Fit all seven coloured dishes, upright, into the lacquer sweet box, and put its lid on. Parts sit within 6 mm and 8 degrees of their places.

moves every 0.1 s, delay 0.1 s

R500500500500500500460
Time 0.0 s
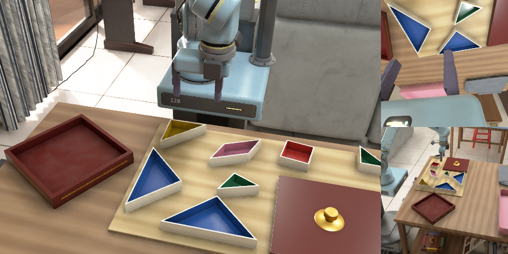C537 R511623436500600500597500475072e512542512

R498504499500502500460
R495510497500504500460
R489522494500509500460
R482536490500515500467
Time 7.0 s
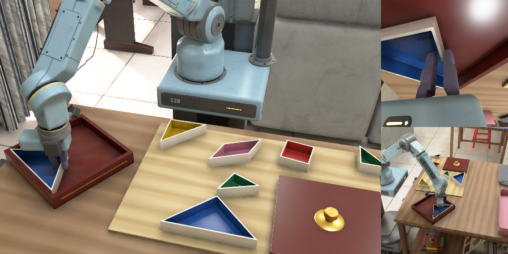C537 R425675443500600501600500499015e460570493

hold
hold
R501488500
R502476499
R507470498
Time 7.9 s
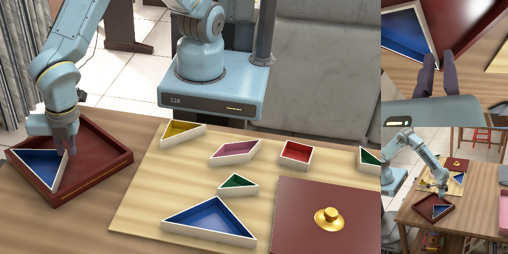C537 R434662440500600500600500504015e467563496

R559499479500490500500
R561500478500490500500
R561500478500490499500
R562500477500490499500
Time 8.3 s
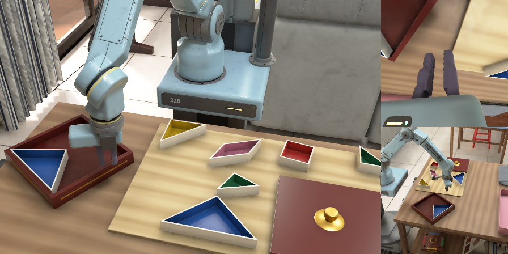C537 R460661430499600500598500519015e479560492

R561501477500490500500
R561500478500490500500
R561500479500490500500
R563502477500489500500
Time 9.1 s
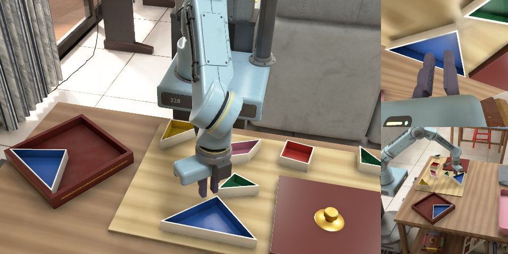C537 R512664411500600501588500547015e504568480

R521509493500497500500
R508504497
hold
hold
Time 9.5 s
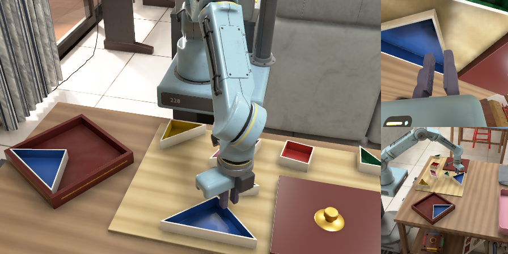C537 R520667408500600501586500551015e509572476

R500508500
R500517500
R499520499
R498519499500500500485
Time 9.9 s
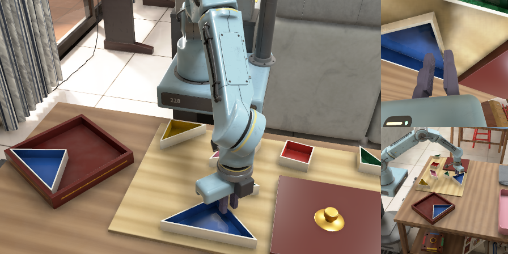C537 R520672408500600501586500551015e509574475

R498512499
R499505500
hold
hold
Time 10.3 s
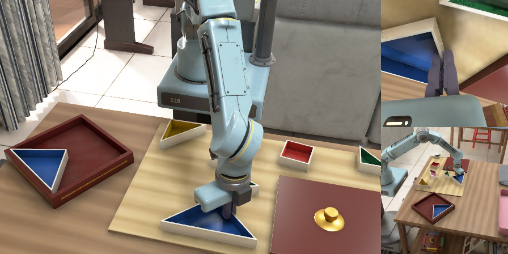C537 R519676408500600501586500551003e509577473

R500488500
R499476500500499500500
R494470503499498500500
R487473507500496501500
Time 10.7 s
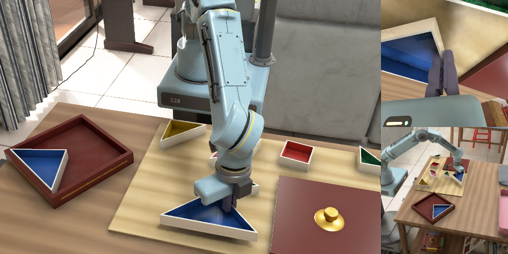C537 R519669408500600501585500552003e508574474

R475480514500491501500
R464489520500487500500
R454495526500484499500
R449498529500482500500
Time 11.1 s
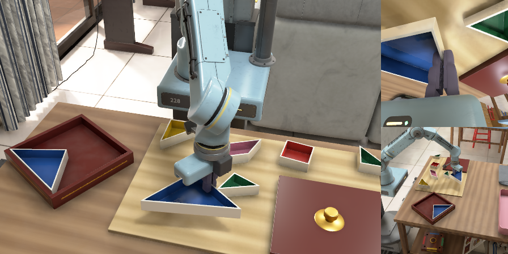C537 R506662415500600501577500564003e502566481

R447499530500482500500
R447499530500482500500
R446499531500481500500
R446499531500481501500
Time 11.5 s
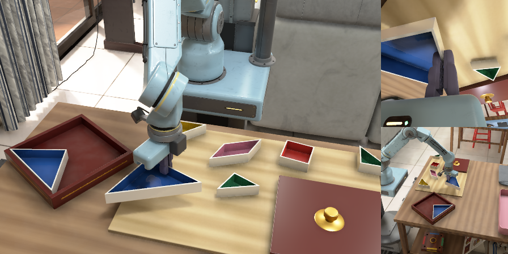C537 R483662429500600501555499583003e486560490

R447500530500482501500
R447500530500481500500
R446501531500481500500
R448502529500482500500
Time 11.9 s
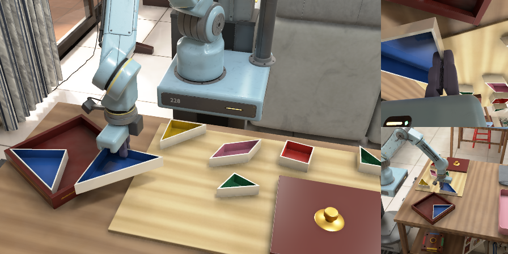C537 R460662442500600501529499596003e472556500

R452505528500483500500
R458507524500485500500
R471506516500490500500
R483504509500494500500
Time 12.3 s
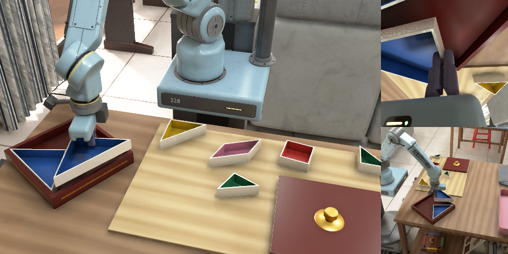C537 R440665454500600501506499600003e460557509

R493502504
hold
hold
hold
R500502500499499500500
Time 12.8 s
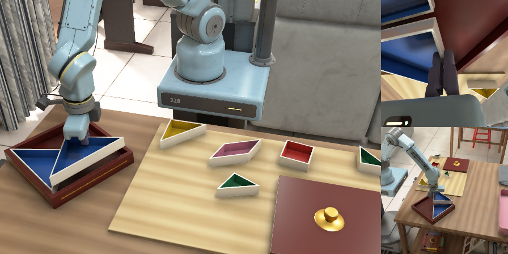C537 R437666455500600501502499600003e457558511

R500505499498499501500
R500508499
R501511500
R500515500
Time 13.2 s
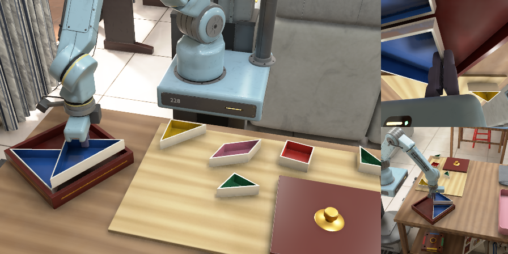C537 R437668455499600500501500600003e456559510

R500517499
R499513498
R499508499
hold
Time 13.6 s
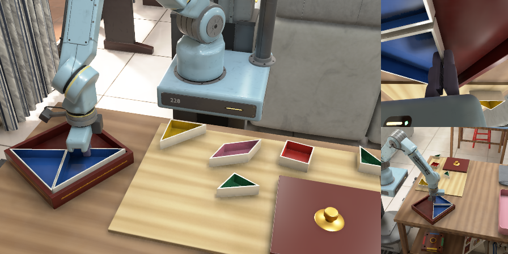C537 R437674455499600500501500600003e454563507

hold
hold
R500500500500500500510
R500500500500500500509
hold
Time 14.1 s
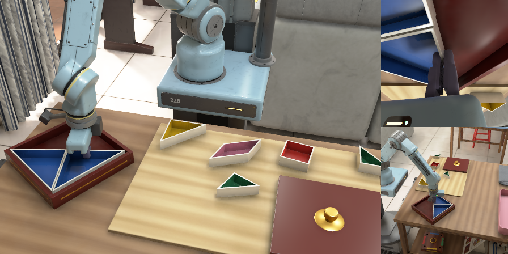C537 R437675455499600500501500600005e454563506

hold
hold
hold
R500488500
R501475501
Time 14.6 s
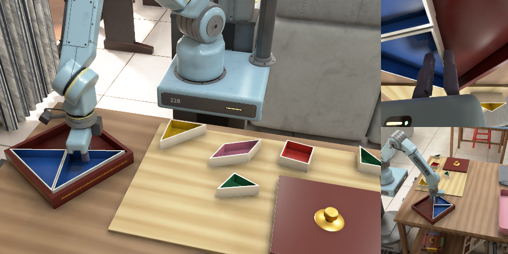C537 R437675455499600500501500600015e454563507

R506470503500498500500
R513474504500496500500
R524481507500493500500
R535489511500491500500
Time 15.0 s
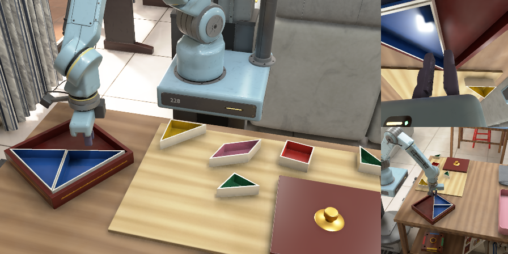C537 R441663456499600499497501600015e458556512

R544495514500488500500
R549499516501486500500
R551500517501486500500
R552501517500486499500
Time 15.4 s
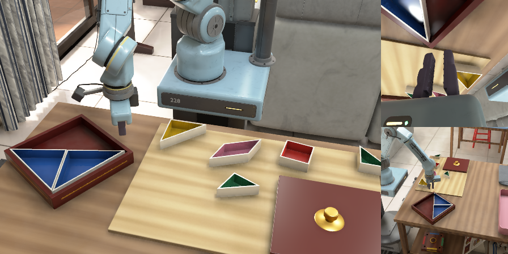C537 R461661462499600500478500598015e468549516

R553502518500486499500
R550505517500486500500
R545509515500488500500
R539512514500490500500
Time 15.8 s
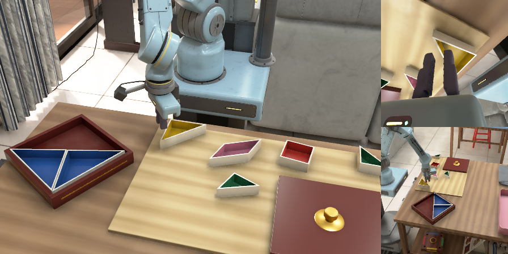C537 R484662470499600499458500591015e478544517

R527511509500492500500
R517509505501495499500
R508505502
R502501501500500500500
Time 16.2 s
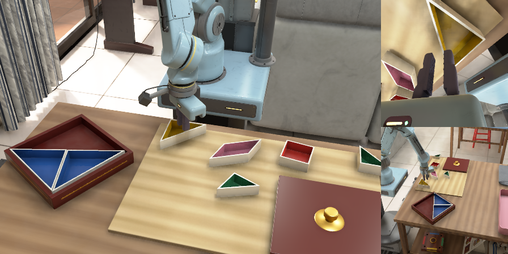C537 R494667473500600500449500586015e484545513

hold
hold
R500508500
R500517500
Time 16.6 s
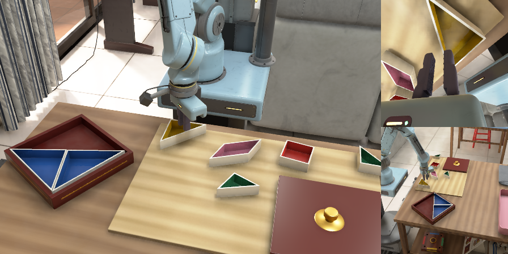C537 R495667474499600500449500586015e484545512

R500520499
R500519499500500500485
R501512499
R501504498
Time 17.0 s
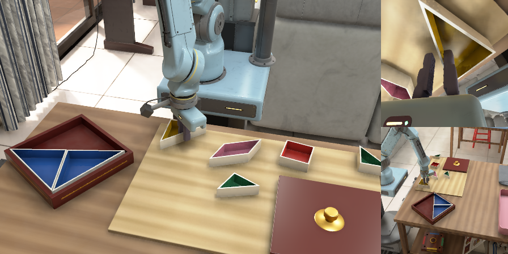C537 R495675473500600500449500586015e484549505

R500500499
hold
R500500500
hold
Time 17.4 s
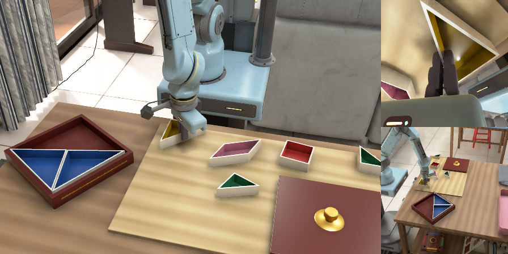C537 R495676473499600500449500586003e485550504

hold
hold
R500488500
R499476500
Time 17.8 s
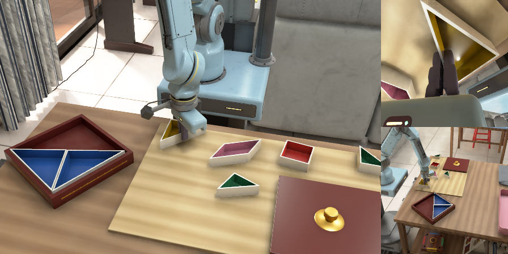C537 R495675473500600500449500586002e485550504

R493472501500501500500
R485475500500503500500
R471481500500507500500
R458489500500510500500
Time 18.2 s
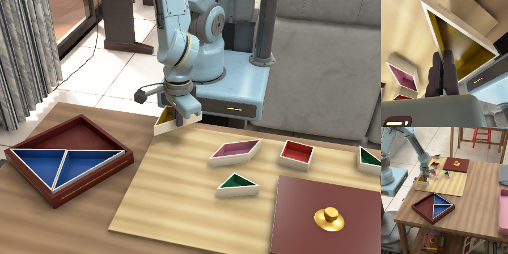C537 R490664473499600499452500588002e482544514

R447496500500512500500
R440499500500514500500
R439500500500514500500
R437500500500514500500
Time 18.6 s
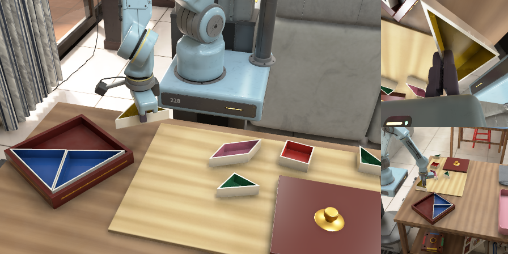C537 R466662473500600499470500595002e472545521

R437501500500514500500
R439503500500514501500
R445505500500513501500
R452506500500511500500
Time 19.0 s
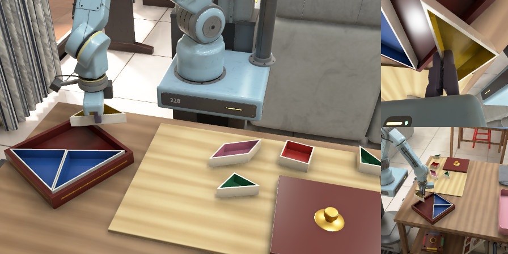C537 R439663473499600500491500600002e460549523

R468506500500507500500
R481505500500505501500
R492502500
hold
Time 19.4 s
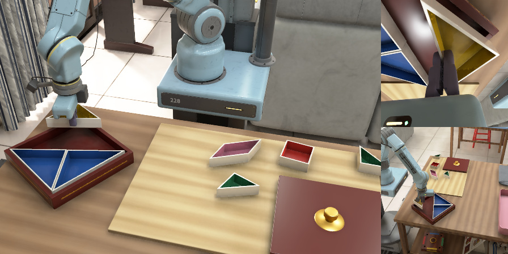C537 R426666474499600500502500600002e452554523

R500500500
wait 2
R501503500501500500500
R500506499
R500508499
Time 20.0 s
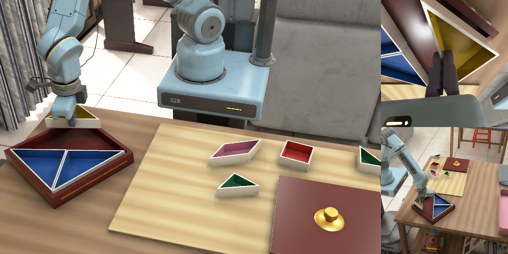C537 R426666474499600500502500600002e452555523

R500510501
R500515502
R500518502
R500513502
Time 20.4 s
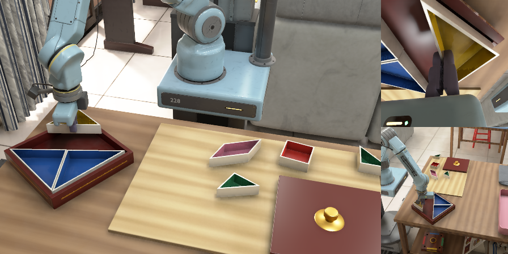C537 R426671474499600501502499600002e450558520

R500507501
R500503501
hold
hold
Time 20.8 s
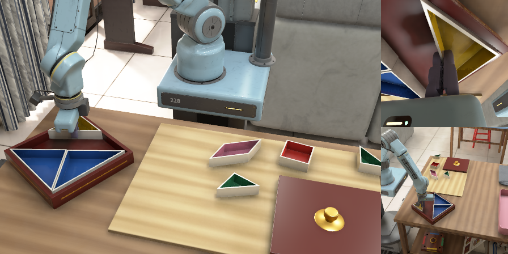C537 R426675474499600501502499600002e448560519

R500501500500499500510
R500501500500499500509
hold
hold
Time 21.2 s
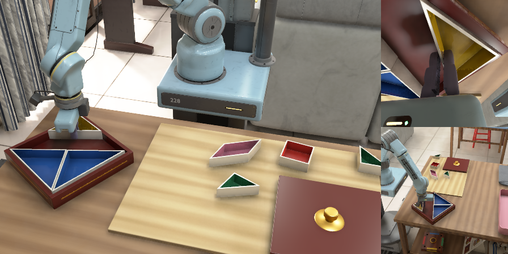C537 R426676474499600500501500600013e448560519

hold
hold
R500487501
R501474501
R507470499
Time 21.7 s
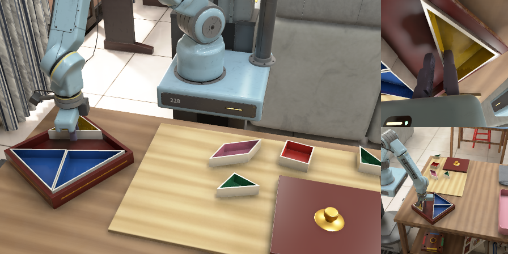C537 R426674474499600500501500600015e449559520

R516474495
R530481492500498499500
R544488490500497499500
R553495488500497500500
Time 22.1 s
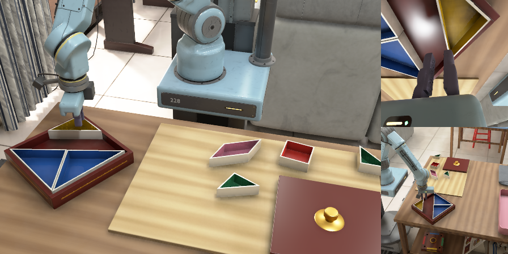C537 R434662473499600500499500600015e457551523

R561498486500497500500
R564500486500496500500
R564500486500496500500
R565500486500496500500
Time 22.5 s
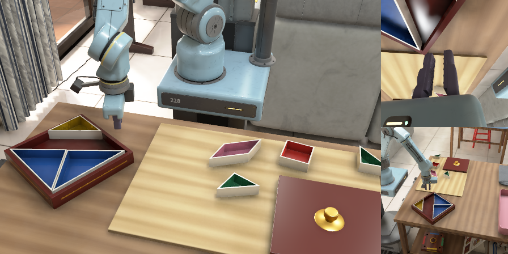C537 R459661467499600500495500600015e469547518

R565500486500496500500
R564500486500497500500
R564500486500497499500
R563503486500496499500
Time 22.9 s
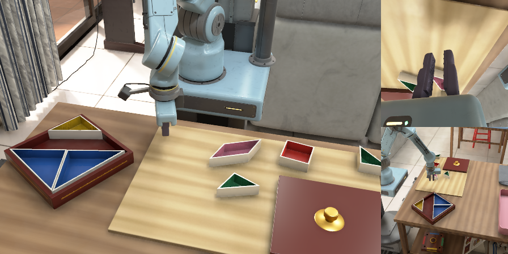C537 R488661460499600500489500599015e482546511

R564505485500496500500
R558509487500497500500
R548512490499497500500
R534511493
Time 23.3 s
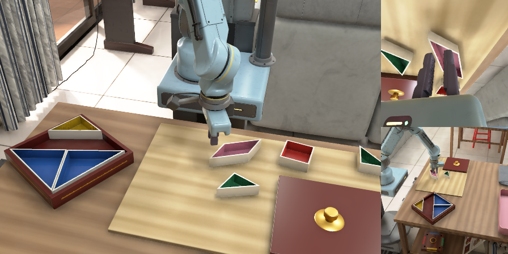C537 R515663454499600500484500599015e495549502

R521508495500499499500
R508505498
R502502499
hold
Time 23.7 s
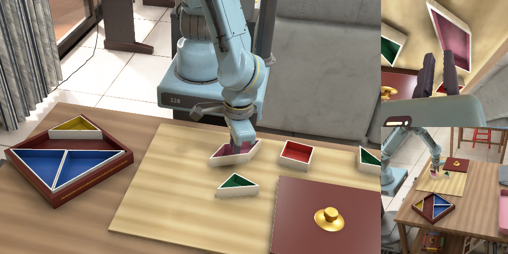C537 R525667452500600500482500598015e500552496

hold
R499508500
R499516500
R500520499
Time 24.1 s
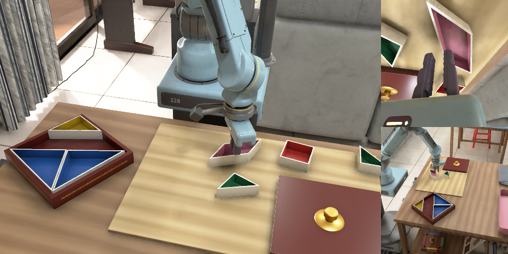C537 R525668452500600500482500598015e500553495

R500518498500500500485
R500512498
R500505498
hold
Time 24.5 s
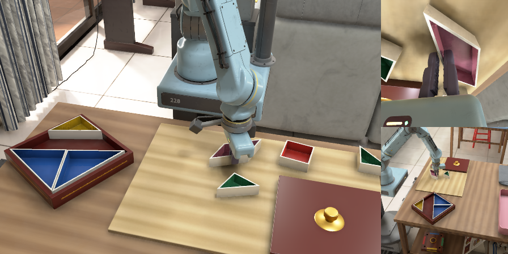C537 R525676451500600500482500598003e501557490

hold
R500489500
R499477500
R494471501500502500500
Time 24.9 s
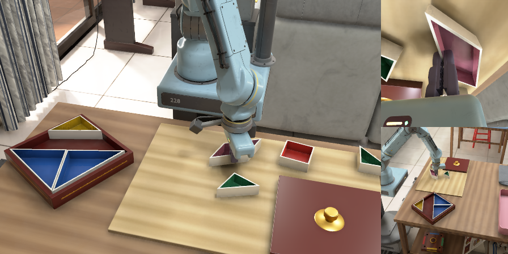C537 R525674451500600500482500598002e501556491

R486474501500504500500
R474480503500508500500
R462489505500513500500
R451495506500516500500
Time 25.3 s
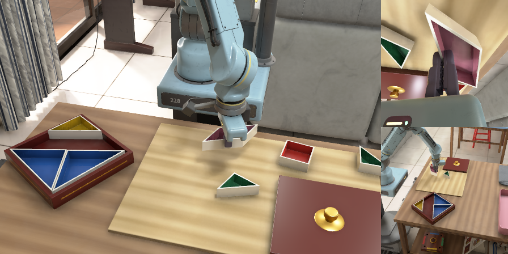C537 R519663452500600500488500599002e497550500

R445499507501517500500
R443500507501518500500
R443500507500519500500
R444499507500518500500
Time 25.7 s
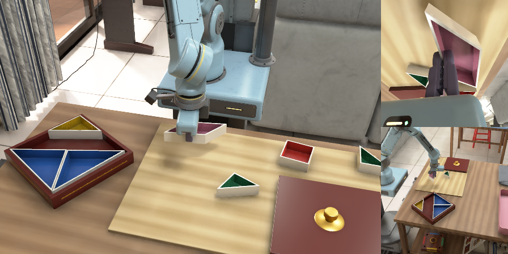C537 R496662455500600500514500599002e487548506

R443499507500518500500
R443500507500518500500
R445501507500518501500
R444501507500518501500
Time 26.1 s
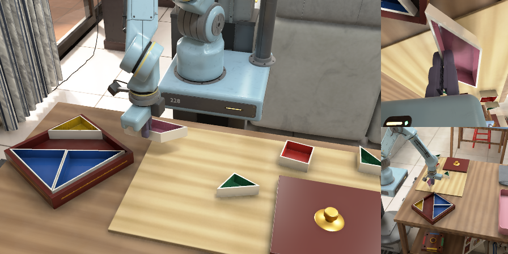C537 R471662458500600500541500591002e477548510

R445503507500518500500
R449505506500516500500
R458506505500513500500
R471506504500510500500
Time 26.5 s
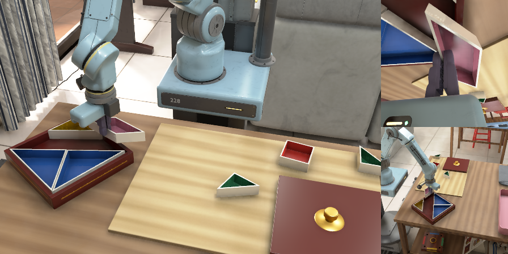C537 R446663461500600500564500577002e467552512

R482505502500506500500
R492503501
hold
R500499500
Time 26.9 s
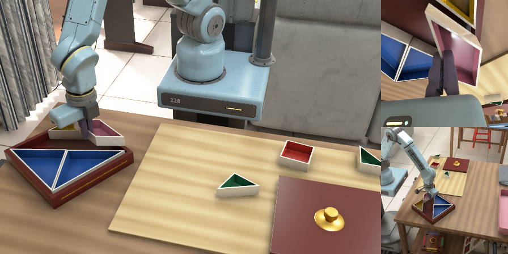C537 R437666462500600500572500570002e462554512

hold
R500500499
R500502499
R500505500
R500509500
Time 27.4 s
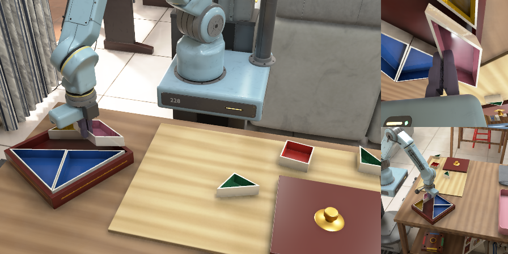C537 R437666462500600500572500570002e462554511

R501512500
R501515501
R501516501
R501514501
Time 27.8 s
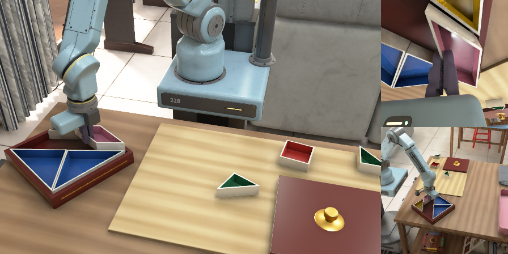C537 R437671462500600500572500570002e460557509

R501509501
hold
hold
hold
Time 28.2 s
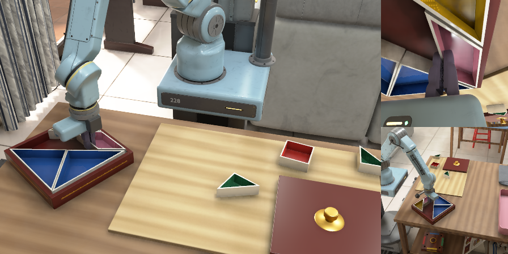C537 R438675463500600500572500570002e459559507

R500500500500501500510
R500500500500501500509
R500500500500500500500
hold
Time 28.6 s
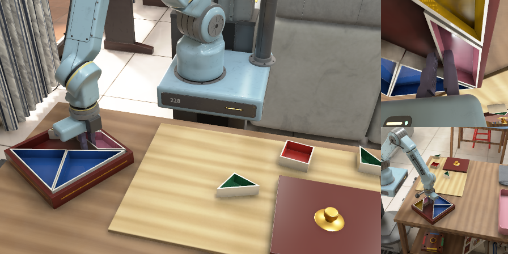C537 R438675463500600500572500569015e459559507

hold
hold
R500488501
R502476501e512486510
R507470500500501500500
